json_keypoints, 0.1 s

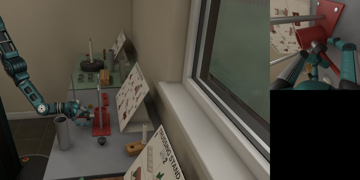R 584 -63 77, 69 46 -56, -70 21 -69, 67, tips 0 29 107, 42 24 152, -42 24 153. Base. Camera 933 -1087 766, -8 89 -45, 100 9 1
{"arm": {"points": [501.8, -118.7, 144.0, 614.8, -72.2, 107.1, 554.1, -53.9, 47.3], "thumb": [0.0, 29.4, 106.5], "index": [41.7, 24.1, 152.4], "middle": [-41.7, 24.1, 152.7]}, "base": [0.0, 0.0, 0.000]}

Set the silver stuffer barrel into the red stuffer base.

{"arm": {"points": [499.2, -121.2, 151.0, 612.3, -74.8, 114.1, 551.4, -56.3, 54.1], "thumb": [0.0, 29.1, 106.6], "index": [42.0, 23.8, 152.3], "middle": [-41.8, 24.3, 152.6]}}
